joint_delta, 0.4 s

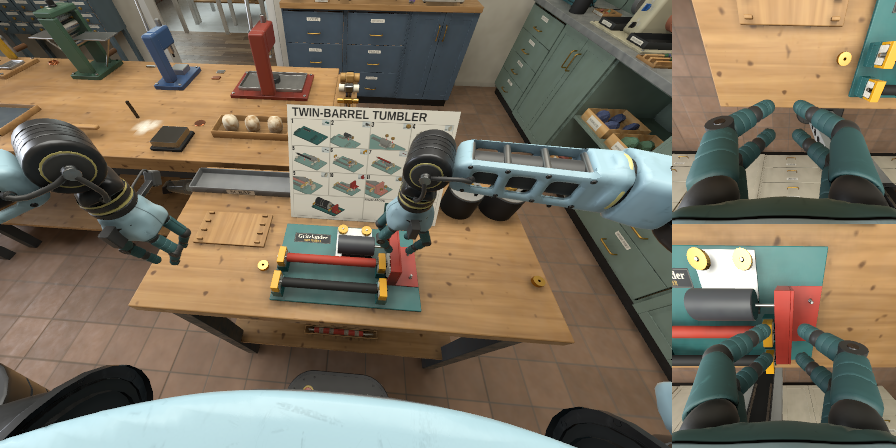R joints 94 39 -100 113 -90 83 -17, 414 -109 127, 0 -1 -100, 1 -100 1, 27, tips 19 -21 131, 19 22 131, -19 21 131, -19 -21 131. L joints 73 95 -69 135 -86 91 -50, 329 341 176, 0 0 -100, 1 -100 0, 18, tips 18 17 131, 19 -17 131, -19 -17 131, -19 18 131. Torso joints 770. Base. Camera 126 7 580, 58 4 -81, 8 -100 0

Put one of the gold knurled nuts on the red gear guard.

R507537502519506508482501t500499500i500500500m500501500r500500500 L500500500501500500501499t500500500i500500500m500501500r500500500 B500500500
